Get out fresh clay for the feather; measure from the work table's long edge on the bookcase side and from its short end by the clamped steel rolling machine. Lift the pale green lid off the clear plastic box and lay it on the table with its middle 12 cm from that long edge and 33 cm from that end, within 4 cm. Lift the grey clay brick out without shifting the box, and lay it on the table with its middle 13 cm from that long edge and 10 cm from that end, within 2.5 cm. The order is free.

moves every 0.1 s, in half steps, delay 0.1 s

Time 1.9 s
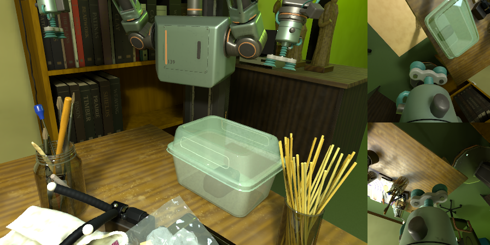C522 R415515443511599488509511599040e429449528 L558527418483598487403485518040e534444483

hold
L495502496497498500500
L490504490493498499500
L480510480487494497500
L467518467481490495500
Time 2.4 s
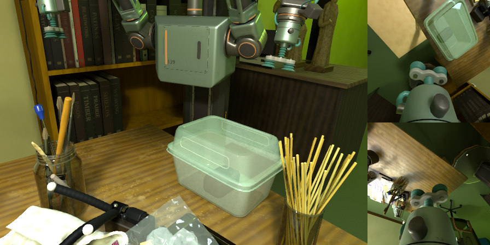C522 R415515443511599488509511599040e429449528 L556527416483597484403486517040e533444483

L453526456475488496500e462516506
L443532446474486498500e479506507
L438534439477486500500e485510496
L436534435482486501500e489514484
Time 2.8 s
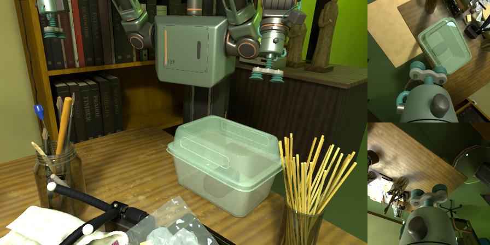C522 R415515443511599488509511599040e429449528 L546534406487593467401490510040e526447484

L439532438488486503500e493516477
L443530443491488505500e491520470
L454524454494490505500
L469516468496494505500
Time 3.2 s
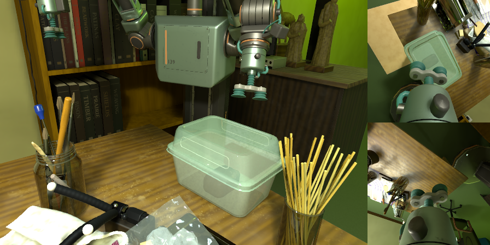C522 R415515443511599488509511599040e429449528 L533540394489590458401488502040e524450479

L482508484
L494502495
L498500499
L500500500
hold
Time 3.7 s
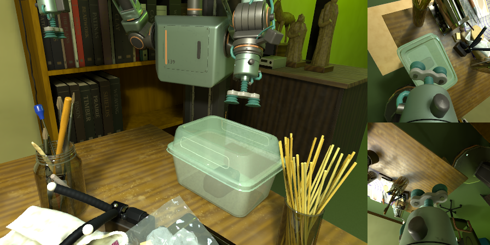C522 R415515443511599488509511599040e429449528 L530542391488589457401487500040e523453476

L501504498503498500500
L501506496508498499500
L499514492516500495500
L495524486523502493500
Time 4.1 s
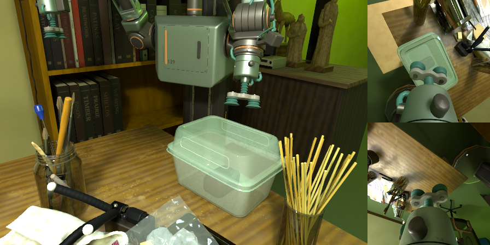C522 R415515443511599488509511599040e429449528 L530544390490592463401488498040e524454473

L495530481529500492500
L495532481532500492500
L495532481532500492500
L496532482532500492500
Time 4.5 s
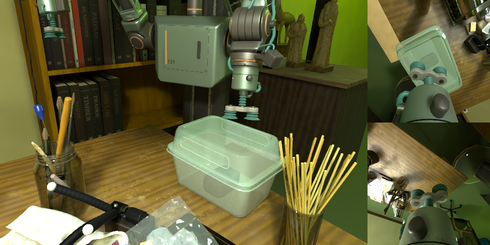C522 R415515443511599488509511599040e429449528 L529550386496599484400495497040e528461462

L498534483526500492500
L499536489519500495500
L499532494512500497500
L498526499
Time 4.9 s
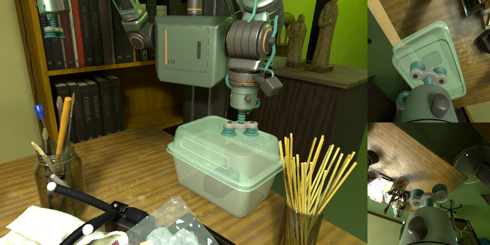C522 R415515442511599488509511599040e429449528 L528558383500600500400500496040e532468452

L500518500
hold
hold
L500502500500500500460
hold
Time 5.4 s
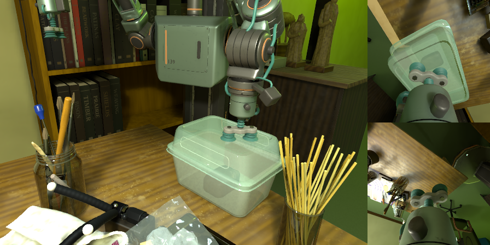C522 R415515443511599488509511599040e429449528 L528560383500600500400500496040e532470451

hold
hold
hold
hold
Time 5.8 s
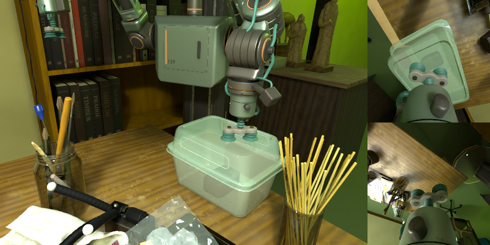C522 R415515443511599488509511599040e429449528 L528560383500600500400500496000e532470451

hold
hold
R500498500 L500500500
R500490500e500490500 L500490500e499490502
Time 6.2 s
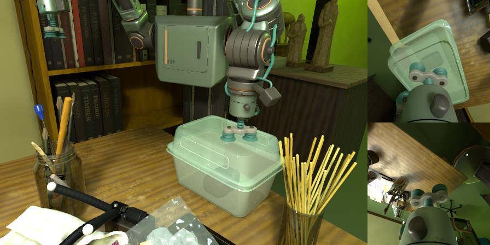C522 R415515443511599488509511599040e429449528 L528560383500600500400500496000e532470451

R500474500e500476500 L500476500e500474500
R500460500e500462500 L500458500e502460501
R502448501e502456501 L502446501e503452502
R502446501e502456501 L500446500e502452504
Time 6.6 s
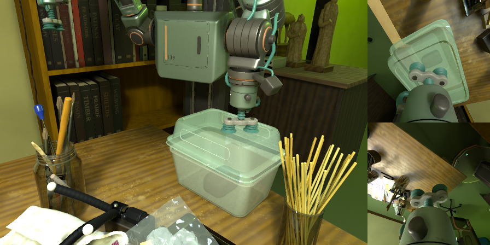C522 R415508443511599488509511599040e429445528 L528553383500600500400500496000e532465451

R500456500e500458500 L500456500e502458501
R501460498e500458500 L500460500e500458500
R501462498e501458498 L501460498e500458500
R500458500e500458500 L501458498e500458500
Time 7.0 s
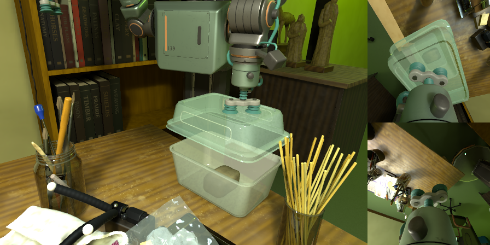C522 R415497443511599488509511599040e429433528 L528542383500600500400500496000e532453452

R500460500e500458500 L500460500e498460499
R500470500e497460498 L500470500e497464498
R500488500e497476498 L500486500e498480496
hold
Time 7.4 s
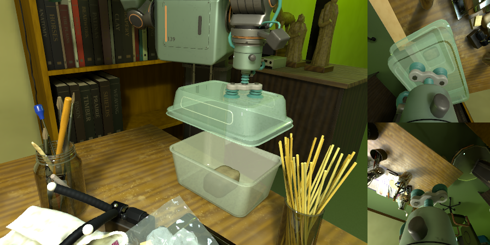C522 R415491443511599488509511599040e429425528 L528536383500600500400500496000e531446451

hold
hold
hold
R502498501 L488500509500494500500
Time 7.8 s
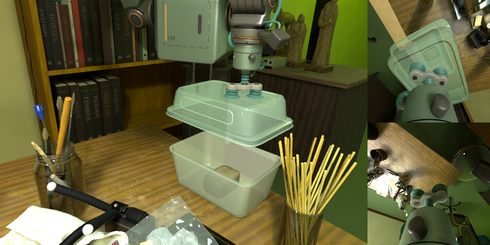C522 R415491443511599488509511599040e429425528 L528536383500600500400500496000e531446451

L471502518500486500500
L451506530500478500500
L434510540500470500500
L423514547500466500500
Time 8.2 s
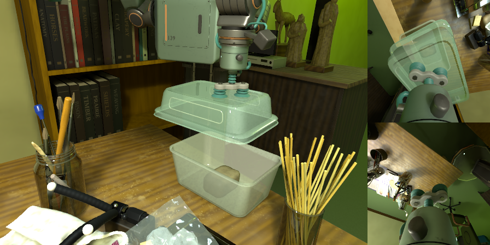C522 R415491443511599488509511599040e429425528 L521537388500600500401500484000e528445454

L419514549500464500500
L415516548502464501500
L416520546502462501500
L417522545500462500500
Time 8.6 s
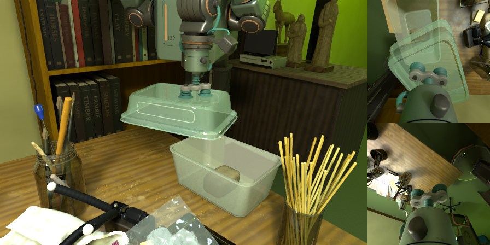C522 R415491443511599488509511599040e429425528 L501542400500600500411500455000e519444461

L416522543500464500500
L413524544500464500500
L414528542499462502500e481512508
L414530542499462502500e486516499
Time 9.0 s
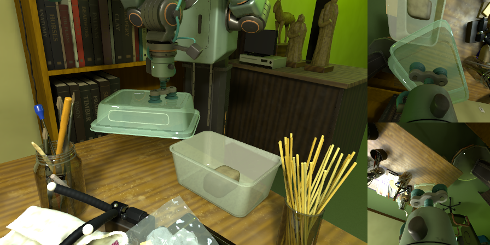C522 R415491443511599488509511599040e429425528 L485546408501600500424501435000e514446465

L414530539502464501500e481524498
L412534538502464501500e478532493
L412538535499462502500e475538493
L412540535499462502500
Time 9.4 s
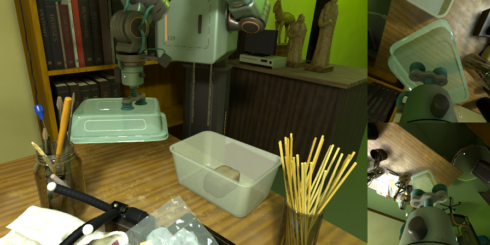C522 R415491443511599488509511599040e429425528 L466554417500600501445501416000e509451464

L410542534499464502500
L409544533500464500500
L411548532500464500500
L421560527499468502500e467584497
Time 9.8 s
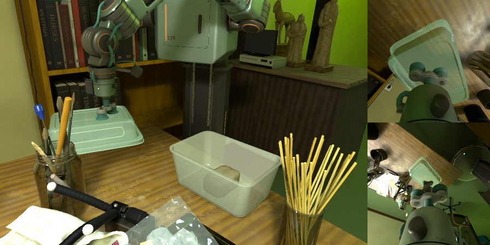C522 R415491443511599488509511599040e429425528 L447563424501600501471501404000e501463464

L436570521499474502500e472594494
L464568510499484502500e479582494
L486558505e491562493
L499542502
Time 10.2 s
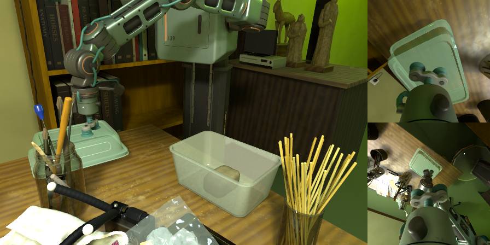C522 R415491443511599488509511599040e429426528 L435577428500600500487500401000e495481464

L502530501
hold
L500504500
hold
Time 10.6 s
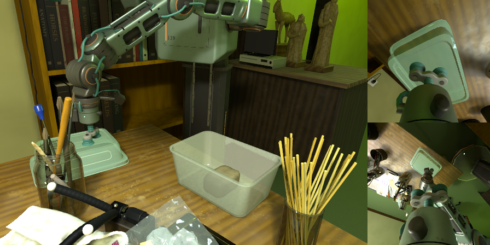C522 R415491443511599488509511599040e429425528 L435582428500600500487500401000e494488463

hold
L500500500498500499530
hold
L500502500500500500500
hold
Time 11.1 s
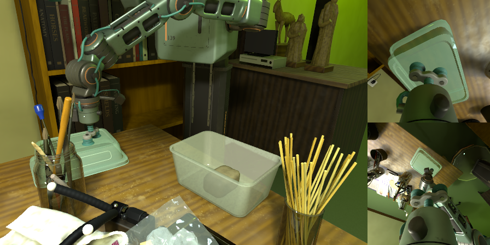C522 R415491443511599488509511599040e429425528 L435582428500600500487500401040e494488463

hold
hold
L500494500
L500480500
L505468496497500500500
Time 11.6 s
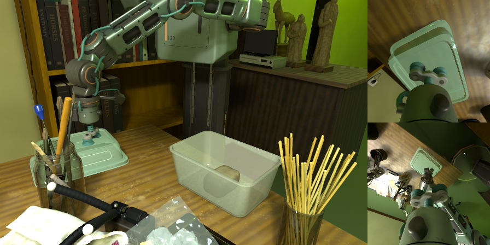C522 R415491443511599488509511599040e429425528 L435581428500600500487500401040e494487463

L516462495496502502500
L535462491493508502500
L555462485488512503500
L573464481485516503500
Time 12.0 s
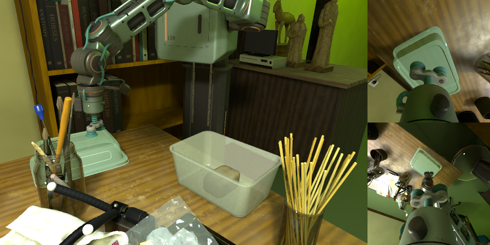C522 R415491443511599488509511599040e429425528 L442572426498600494482494402040e499473461

L588466478482518504500e556414483
L598468475482520504500
L601474475483522502500
L601480475486522499500
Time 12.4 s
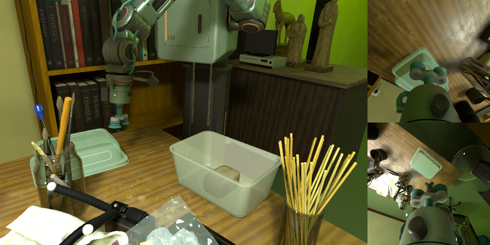C522 R415491443511599488509511599040e429425528 L462566420493598481468480407040e511456458

L601484475486522499500
L601486475486520499500
L601490475485520496500
L602492473485520496500
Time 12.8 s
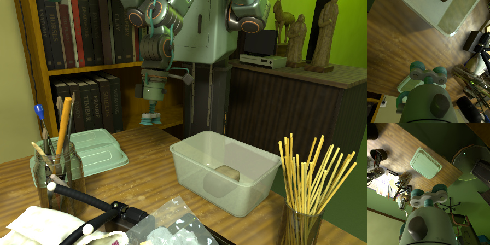C522 R415491443511599488509511599040e429425528 L481563415490596473456472415040e519448457

L602496473487520497500
L602498476488522496500e558482481
L601498475486522495500e559486480
L599500473486520495500
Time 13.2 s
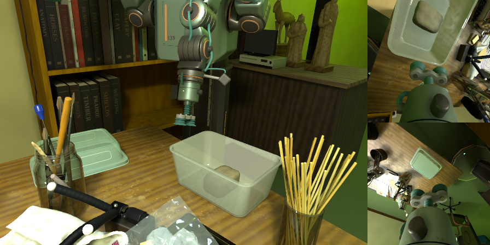C522 R415491443511599488509511599040e429425528 L506562409488592464440464428040e534442453

L592502476488518496500
L576502481491514495500
L554502486494510495500
L532502492497506498500
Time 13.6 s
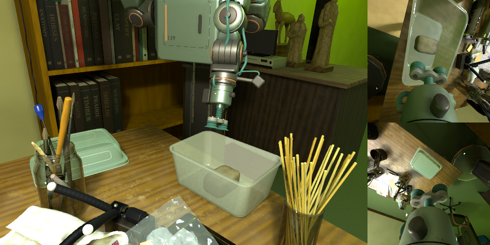C522 R415491443511599488509511599040e429425528 L521562405486590459433461437040e542441451

hold
L503500500
hold
hold
L499502494504500498500
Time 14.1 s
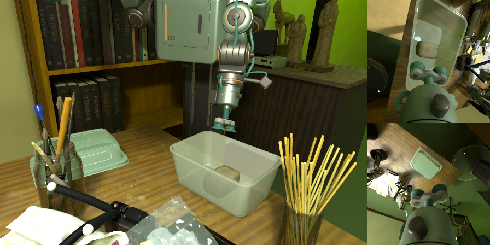C522 R415491443511599488509511599040e429425528 L524563404486590459431461439040e545441450

L498506486511500496500
L497512478522500492500
L498516470530500491500
L497522465533500490500
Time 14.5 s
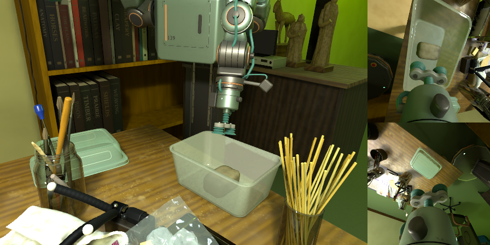C522 R415491443511599488509511599040e429425528 L523564401490595469430471435040e544443448

L497532465534500489500
L497550465534500489500
L496566469531500489500
L498570480521500493500
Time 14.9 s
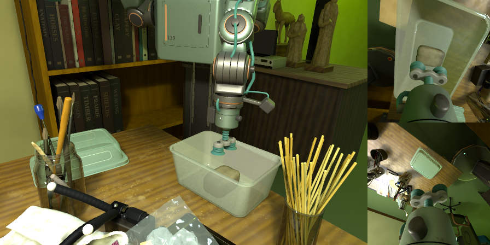C522 R415491443511599488509512599040e429425528 L523573393498600494428494431040e542454441

L499564492
L501546498
L502530501
L499514502
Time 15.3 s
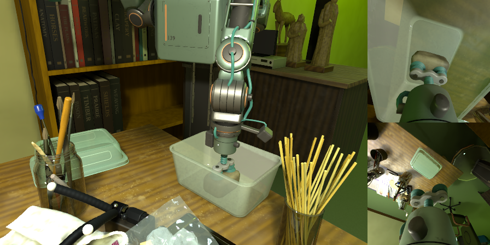C522 R415491443511599488509511599040e429425528 L523586391500600500428500430040e539469436

L499506502500500500500
hold
L500502500500500500460
hold
hold
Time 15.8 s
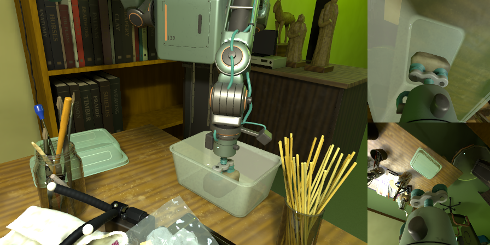C522 R415491443511599488509511599040e429425528 L523586391500600500428500430040e539470435

hold
hold
hold
L500498500
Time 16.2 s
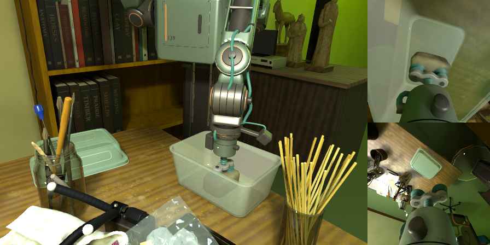C522 R415491443511599488509511599040e429425528 L523586391500600500428500430000e539470435

L500490500
L500478500
L500462500
L500450500
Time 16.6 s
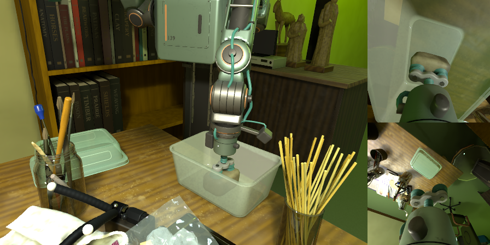C522 R415491442511599488509511599040e429425528 L523585391500600500428500430000e539468436

L500452500e510466510
L500466500e509476507
L500484500
L500494500
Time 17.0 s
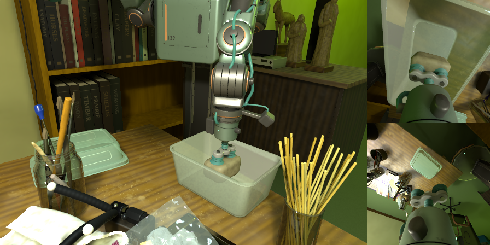C522 R415491443511599488509511599040e429425528 L522576391500600500428500430000e541461438

hold
hold
L495484506
L489466514
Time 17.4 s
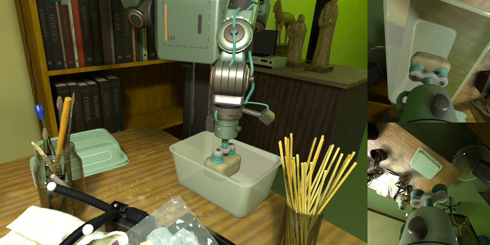C522 R415491443511599488509511599040e429425528 L522574392500600500428500430000e541460439

L479446527
L471432538
L458432551
L448440564
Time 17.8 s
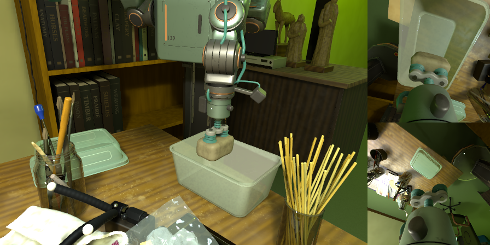C522 R415491443511599488509511599040e429425528 L516562399500600500428499430000e539448446

L441456573
L437472578e476468537
L435486581
L435494581
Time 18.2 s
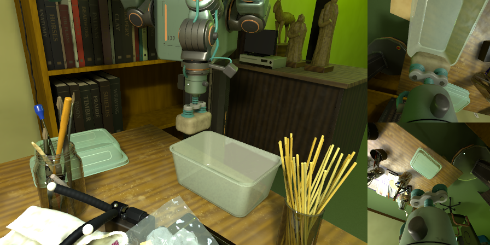C522 R415491443511599488509511599040e429425528 L505556414500600500428500430000e535441453

L435498581
L433500582
L435500581
L436504579
